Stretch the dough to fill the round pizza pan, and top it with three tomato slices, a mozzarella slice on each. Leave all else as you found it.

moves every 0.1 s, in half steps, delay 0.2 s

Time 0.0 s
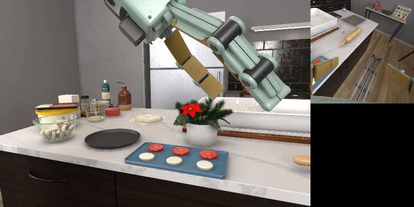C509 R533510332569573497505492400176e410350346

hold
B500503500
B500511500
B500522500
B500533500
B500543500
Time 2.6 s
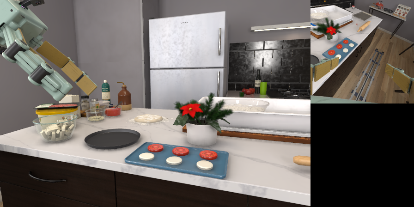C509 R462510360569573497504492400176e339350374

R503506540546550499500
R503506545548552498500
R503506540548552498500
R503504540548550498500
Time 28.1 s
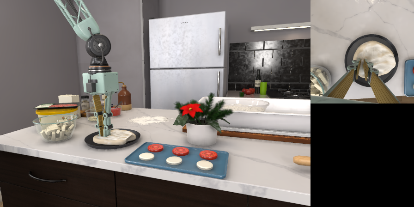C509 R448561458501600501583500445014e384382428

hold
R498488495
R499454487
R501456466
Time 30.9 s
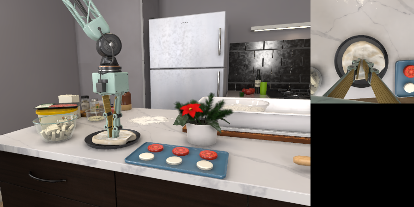C509 R458561455500600500583500445014e389385426

R500522500
R500488496
R499456487
R496456462
R496480442
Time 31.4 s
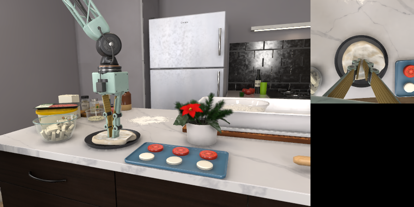C509 R458560455500600500583500445014e388384426

R498538452
R500572474
R499560491
R497530497
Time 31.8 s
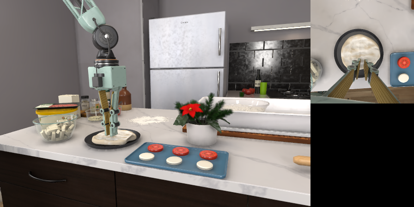C509 R457557446500600501583500445014e387381420

hold
hold
hold
hold
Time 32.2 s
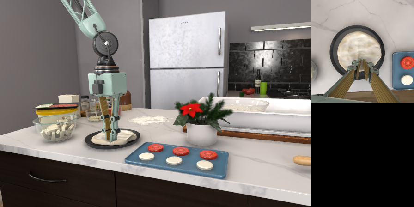C509 R457561445500600501583500445014e389383420

hold
R497522501
R502488501
R511454505
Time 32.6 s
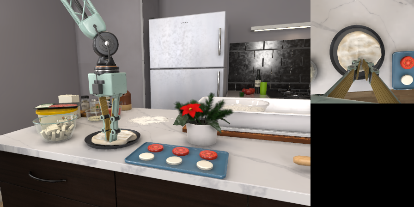C509 R457561445500600501583500445013e389383420

R539454511
R559480520
R553542518
R529574510
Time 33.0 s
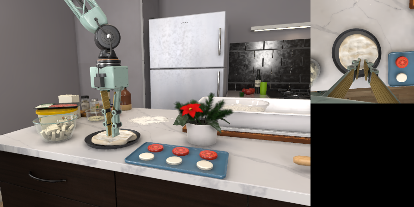C509 R459555445500600500583500445014e387381419

R507558503
R500530500
hold
hold
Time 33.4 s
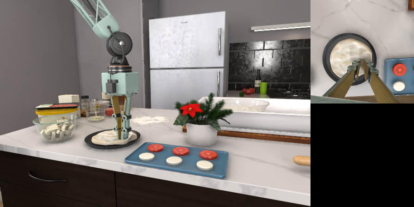C509 R468561448499600500583501445013e394389422

hold
hold
R500488504
R505454515
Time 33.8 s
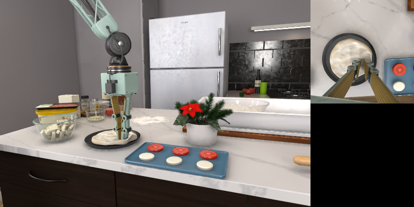C509 R468561448500600500583500445013e394388421

R521454550
R533482578
R530540569
R514574534
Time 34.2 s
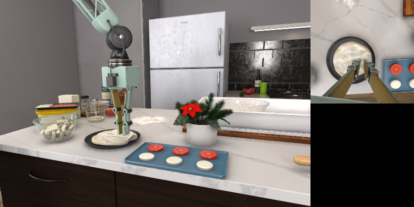C509 R469554451500600501583500445014e391386422

R503560508
R499530502
hold
hold
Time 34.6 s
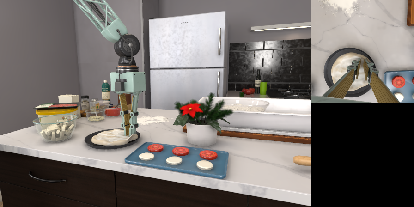C509 R473561461500600499583500445014e397393429

hold
R497522501
R495488502
R490456509
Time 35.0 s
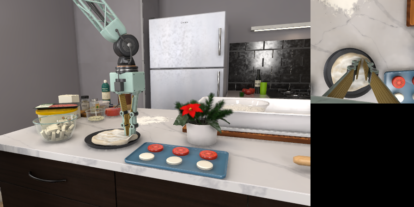C509 R474561461501600500583500445014e396393429

R479456524
R470482537
R474538532
R486572518
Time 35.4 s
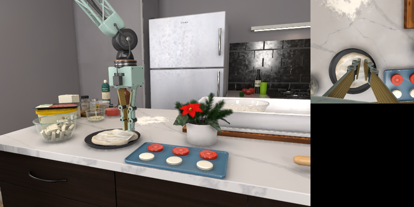C509 R471555463501600500583500445014e392389429

R498560504
hold
R498530499
hold
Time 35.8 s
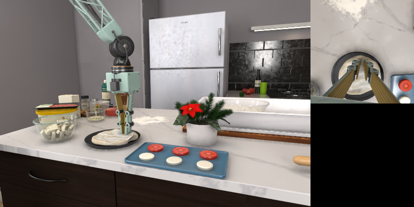C509 R468561467501600500583499445014e393392433

hold
hold
R498528499
R498522499
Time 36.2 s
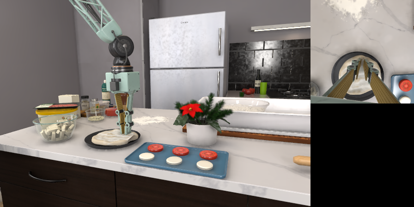C509 R468561468501600500583500445014e393392433

R496488500
R488454504
R471454512
R458480517
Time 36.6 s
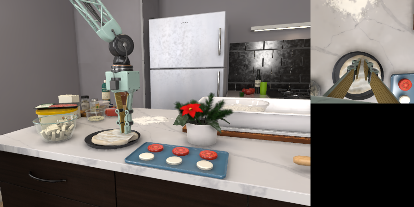C509 R468559468500600500583500445014e393391433

R465540516
R482572508
R495558502
R496530500
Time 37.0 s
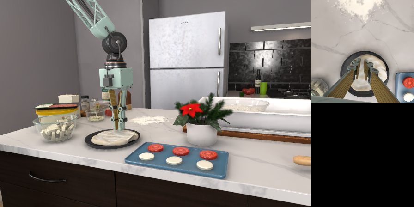C509 R461559471501600500583499445014e388387434

R498530499
hold
hold
hold
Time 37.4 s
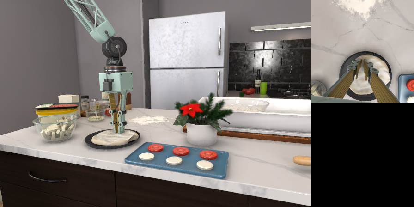C509 R460561471501600500583500445014e389389435

hold
R498520499
R494486498
R488454497
R472454495
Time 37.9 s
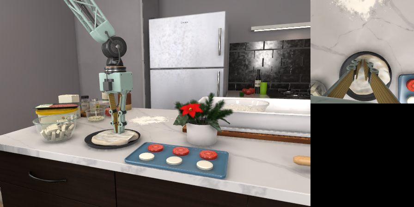C509 R460561471501600500583500445013e389389435

R457480493
R463538496
R479572498
R496560500
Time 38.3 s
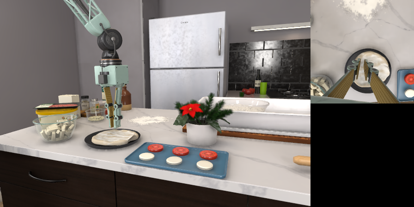C509 R455555470501600500583500445014e383383433

hold
hold
R499528497
hold
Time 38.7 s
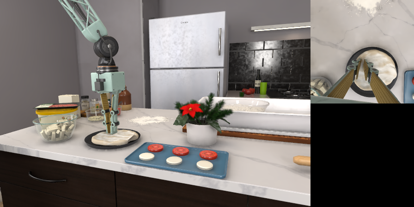C509 R453561470501600500583499445014e386386435

hold
hold
hold
R495486496
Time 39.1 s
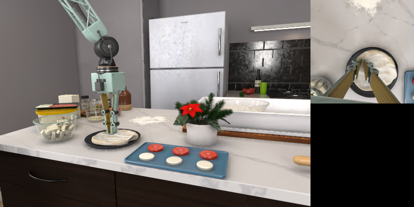C509 R453561470501600500583500445014e386386435

R490452494
R472454484
R461482480
R468538483
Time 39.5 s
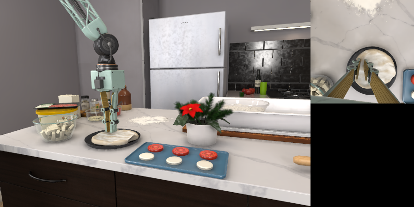C509 R452557469500600500583500445014e383383433

R484572491
R496560498
R498528499
hold
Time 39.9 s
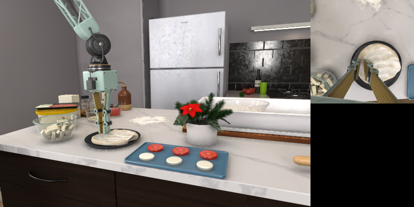C509 R446561466501600500583500445014e382382433

hold
hold
hold
hold
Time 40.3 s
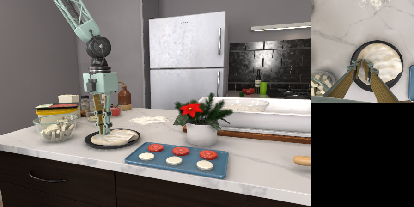C509 R446561466501600500583500445013e383383433

R499520497
R498486495
R494452489
R487452473
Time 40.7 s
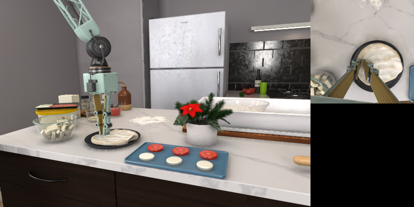C509 R446561466501600500583500445013e382383433

R480480459
R486538466
R492574482
R498560495
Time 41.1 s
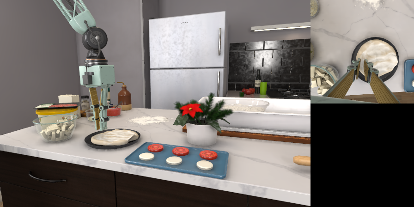C509 R443555461501600501583500445014e377377428

hold
R498528499
hold
hold
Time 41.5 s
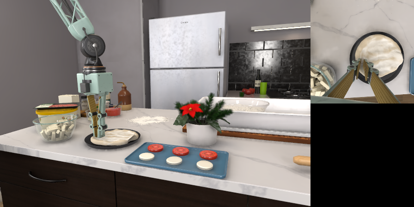C509 R442561459501600501583500445014e381380429

hold
R498526499
R498520499
R500484496
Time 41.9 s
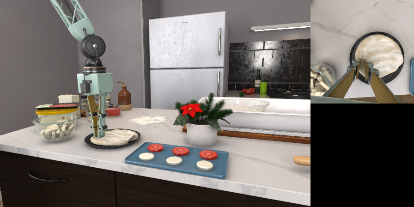C509 R442562459500600501583500445014e381380429

R498452488
R500452470
R499480454
R503538462
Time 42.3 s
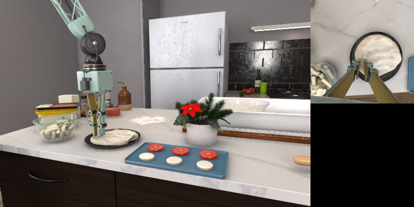C509 R442558458500600500583500445014e379378427

R502572479
R500560494
R499528497
hold
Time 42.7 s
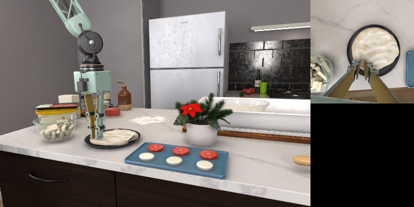C509 R442561451500600501583500445014e382379424

hold
hold
hold
hold
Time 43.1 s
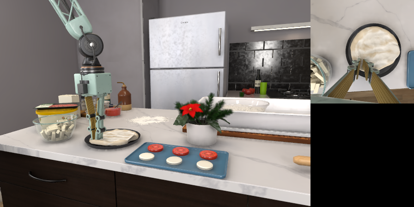C509 R442561450500600501583500445014e382379424

R498520499
R501486498
R504452491
R515454474
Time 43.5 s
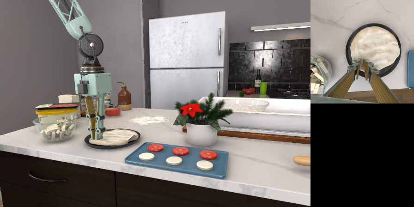C509 R442561450500600501583500445014e382379424

R525480460
R524540467
R513572484
R504560495
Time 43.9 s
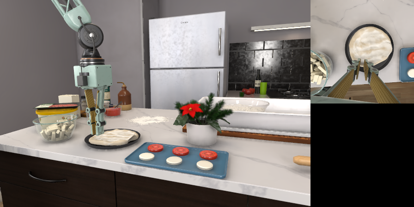C509 R445555445500600500583500445014e379375419

hold
hold
hold
hold
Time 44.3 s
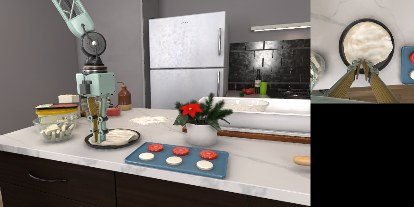C509 R447561443500600501583500445014e385380420

hold
R503486499
R509452495
R527454487
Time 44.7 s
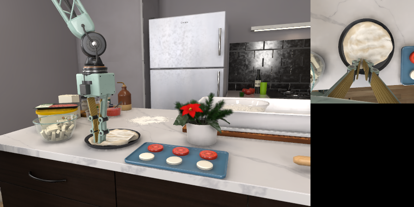C509 R447561443500600500583500445014e384379420

R541484480
R537540483
R521572491
R507560499
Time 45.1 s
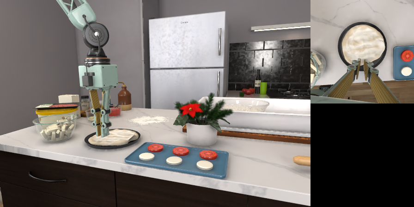C509 R451555441500600500583500445014e382377417

R500528500
hold
hold
hold
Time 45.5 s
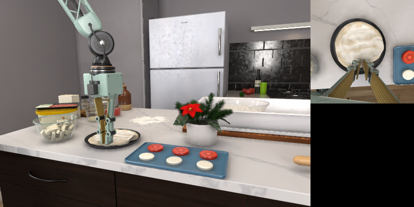C509 R454561439500600501583500445014e388382417

hold
hold
R500520500
R502486501
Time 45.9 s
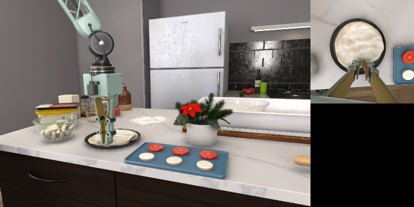C509 R454562439500600501583500445014e388382417

R510452502
R527454507
R544482509
R540540508
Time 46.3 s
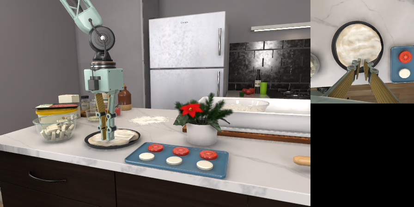C509 R456556440500600500583500445014e386380416

R523572503
R506560500
hold
R499530502
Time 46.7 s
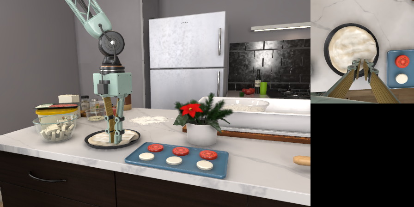C509 R462562441499600500583501445013e392385418

hold
hold
hold
hold
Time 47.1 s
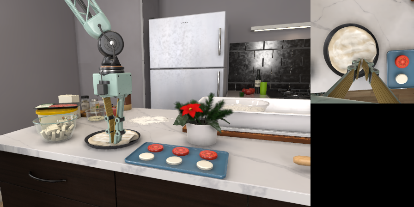C509 R462562441500600500583500445013e392385418

R499520502
R504486502
R511452505
R532454511
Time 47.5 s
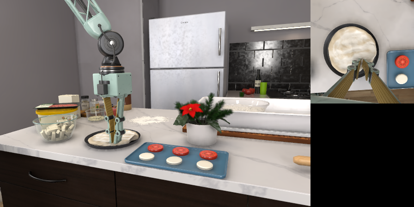C509 R462561441500600500583500445013e392385418

R551482517
R549540513
R526572506
R507558503
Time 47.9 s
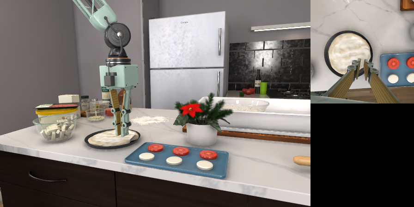C509 R470556443500600500583500445014e391384417

R499530502
hold
hold
hold
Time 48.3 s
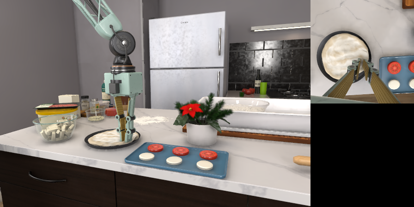C509 R472561444500600500583500445014e396390419

R497522501
R494488500
R484456498
R454456492
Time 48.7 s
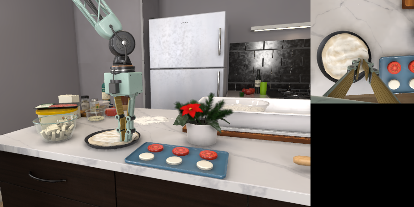C509 R472561444500600500583500445013e396389419

R424474486
R409496484
R414506484
R440540488
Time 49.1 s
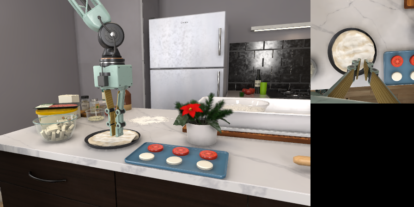C509 R461555442501600500583499445014e388382417

R471572492
R493562497
R496526498
hold
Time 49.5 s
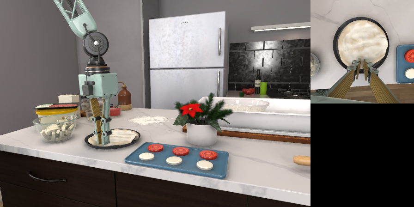C509 R451562440501600500583499445014e386380418

hold
hold
hold
hold
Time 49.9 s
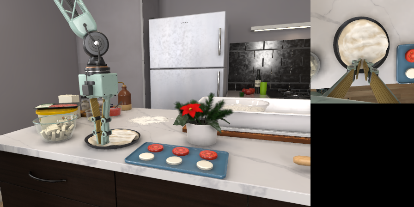C509 R450562440501600500583500445013e386380418

R499486502
R500450504
R503452514
R506482522
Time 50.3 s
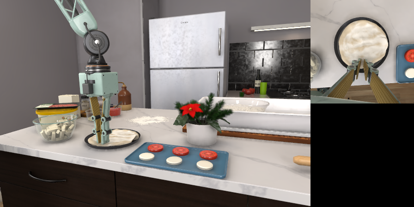C509 R450559440500600500583500445014e385380417

R508540523
R505572513
R503560503
R500526500
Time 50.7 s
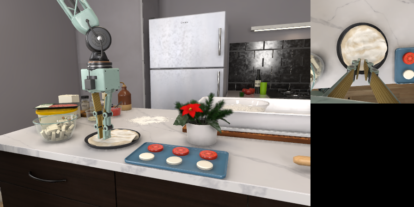C509 R451560444500600500583500445014e384379419

hold
hold
hold
R499520502
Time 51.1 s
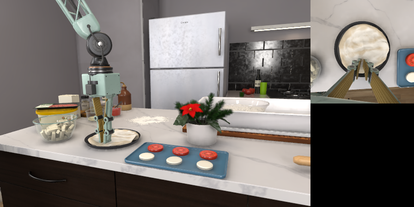C509 R451562444500600500583500445013e387381420

R496486505
R492452514
R479452541
R466474568
